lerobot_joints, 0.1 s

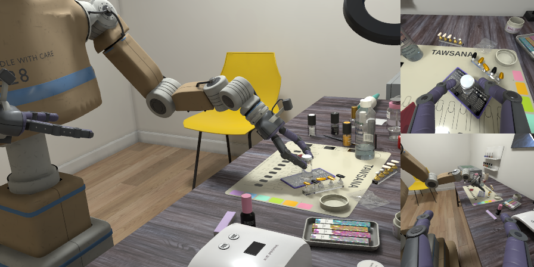R joints 25 61 -22 141 -45 5 167, 315 -111 260, 25 91 -34, 96 -28 -4, 126, tips 0 -74 146, 0 74 147. L joints 26 19 -9 84 -17 -58 126, 600 353 55, 72 9 -69, 13 -99 0, 42, tips 0 30 146, 0 -29 147. Torso joints 459. Camera 1012 -661 496, -55 77 -31, 83 55 -9
{"right_j1.pos": 25.4, "right_j2.pos": 61.1, "right_j3.pos": -21.7, "right_j4.pos": 140.6, "right_j5.pos": -45.0, "right_j6.pos": 4.5, "right_j7.pos": 167.1, "right_grip.pos": 100, "right_thumb_x.pos": 0.0, "right_thumb_y.pos": -74.4, "right_thumb_z.pos": 146.1, "right_index_x.pos": 0.0, "right_index_y.pos": 73.6, "right_index_z.pos": 146.7, "left_j1.pos": 26.0, "left_j2.pos": 19.2, "left_j3.pos": -8.8, "left_j4.pos": 83.9, "left_j5.pos": -17.5, "left_j6.pos": -58.4, "left_j7.pos": 125.9, "left_grip.pos": 33, "left_thumb_x.pos": 0.0, "left_thumb_y.pos": 29.7, "left_thumb_z.pos": 146.3, "left_index_x.pos": 0.0, "left_index_y.pos": -29.0, "left_index_z.pos": 146.9, "t1.pos": 458.9}

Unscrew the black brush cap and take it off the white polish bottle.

{"right_j1.pos": 25.4, "right_j2.pos": 61.1, "right_j3.pos": -21.7, "right_j4.pos": 140.6, "right_j5.pos": -45.0, "right_j6.pos": 4.5, "right_j7.pos": 167.1, "right_grip.pos": 100, "right_thumb_x.pos": 0.0, "right_thumb_y.pos": -74.4, "right_thumb_z.pos": 146.1, "right_index_x.pos": 0.0, "right_index_y.pos": 73.6, "right_index_z.pos": 146.8, "left_j1.pos": 25.8, "left_j2.pos": 19.2, "left_j3.pos": -8.6, "left_j4.pos": 84.3, "left_j5.pos": -17.6, "left_j6.pos": -58.6, "left_j7.pos": 125.9, "left_grip.pos": 34, "left_thumb_x.pos": 0.0, "left_thumb_y.pos": 31.0, "left_thumb_z.pos": 146.3, "left_index_x.pos": 0.0, "left_index_y.pos": -30.0, "left_index_z.pos": 146.8, "t1.pos": 459.0}
